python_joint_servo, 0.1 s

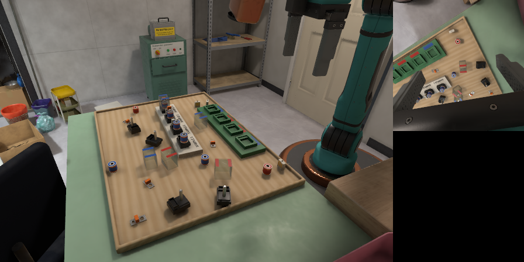R joints -39 7 73 0 100 39, 571 409 1135, 0 0 -100, 0 100 0, 110. Camera 816 833 1263, -9 -84 -54, -99 11 0
arm.servo_j([-0.676, 0.123, 1.277, -0.001, 1.739, 0.676])
arm.gripper.move(0.110)

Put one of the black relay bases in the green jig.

arm.gripper.move(0.070)
